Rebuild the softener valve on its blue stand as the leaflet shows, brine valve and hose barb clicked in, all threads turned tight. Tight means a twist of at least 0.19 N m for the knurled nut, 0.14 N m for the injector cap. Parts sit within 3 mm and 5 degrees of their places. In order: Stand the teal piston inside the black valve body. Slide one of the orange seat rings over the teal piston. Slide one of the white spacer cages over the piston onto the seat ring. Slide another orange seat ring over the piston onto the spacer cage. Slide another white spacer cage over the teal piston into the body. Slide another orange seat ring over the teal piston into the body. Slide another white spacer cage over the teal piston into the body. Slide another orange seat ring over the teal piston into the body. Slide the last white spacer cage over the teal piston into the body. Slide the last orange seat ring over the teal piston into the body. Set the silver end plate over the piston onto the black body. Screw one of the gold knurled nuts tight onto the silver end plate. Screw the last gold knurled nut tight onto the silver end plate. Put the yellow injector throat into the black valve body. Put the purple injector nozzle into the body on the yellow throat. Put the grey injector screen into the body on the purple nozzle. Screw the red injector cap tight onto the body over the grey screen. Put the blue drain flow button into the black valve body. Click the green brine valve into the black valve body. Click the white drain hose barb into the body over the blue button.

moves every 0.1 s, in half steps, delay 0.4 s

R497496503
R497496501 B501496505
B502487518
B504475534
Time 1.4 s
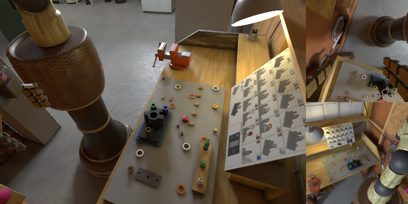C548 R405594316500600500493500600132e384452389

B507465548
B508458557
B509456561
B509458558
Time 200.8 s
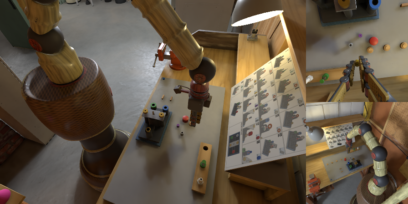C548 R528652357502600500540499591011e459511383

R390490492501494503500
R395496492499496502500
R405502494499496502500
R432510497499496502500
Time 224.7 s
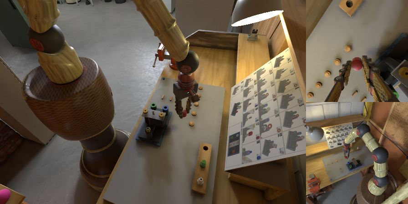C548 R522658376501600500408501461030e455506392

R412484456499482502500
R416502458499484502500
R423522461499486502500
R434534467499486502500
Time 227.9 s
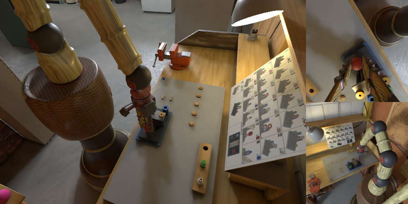C548 R480654353500600500444500583029e434495380

R496500500500606500500
R496500500500606500500
R496500500500606500500
R496500500500606500500
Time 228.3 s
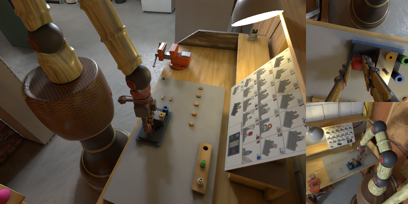C548 R480654353500600500520500598029e433495380

R496500500500606500500
R496500500500606500500
R496500500500608500500
R496500500500608500500
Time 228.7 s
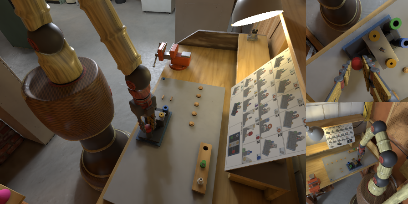C548 R480654353500600500584499555029e433495380

R496500500500606500500
R496500500500606500500
R496500500500606500500
R496500500500606500500
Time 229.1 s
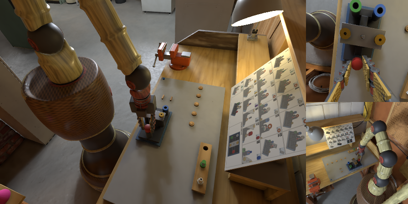C548 R480654353501600500599499489029e433495380

R496500500500606500500
R496500500500606500500
R496500500500600500500
R496500500500562500500
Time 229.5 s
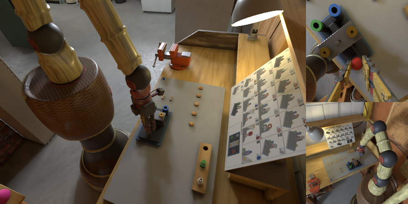C548 R480654353500600500561500421029e434495380

R496500500500522500500
hold
hold
R496500500500500500510
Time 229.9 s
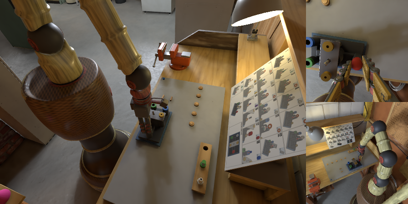C548 R480654353500600500487500401029e434495380

R496500500500498500508
R496500500500492500500
R496500500500482500500
R496500500500462500500
R497500501500442500500
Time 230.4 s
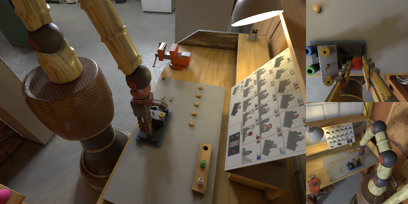C548 R480654353500600500470500405029e434495380

R499496502500420500500
R498496504500404500500
R497496501500398500500
R497496501500396500500
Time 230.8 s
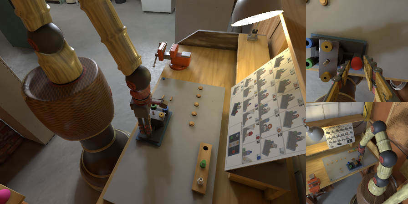C548 R479654353500600500491500400038e434495380

R497496501500396500500
R497496501500396500500
R498496499500396500500
R498496499500396500500
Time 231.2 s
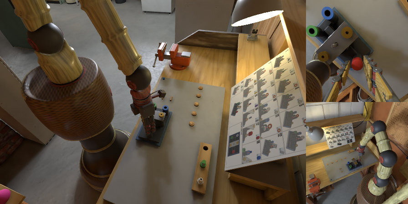C548 R480654353500600500559500419038e434495380

R497496501500398500500
R497498501500398500500
R497498501500396500500
R497496501500396500500
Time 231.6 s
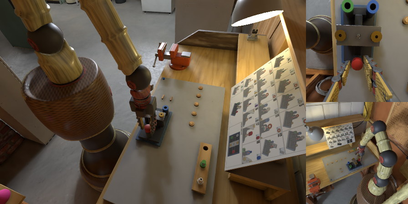C548 R480654353500600500599500485038e434495380

R497496501500396500500
R498496499500396500500
R498498499500396500500
R497496501500396500500
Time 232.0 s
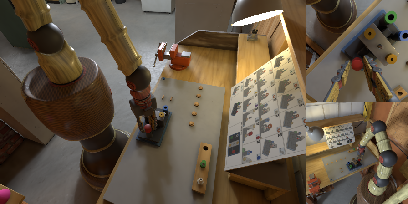C548 R480654353500600500581500559038e434495380

R497496501500396500500
R497496501500396500500
R497498501500396500500
R497498501500398500500
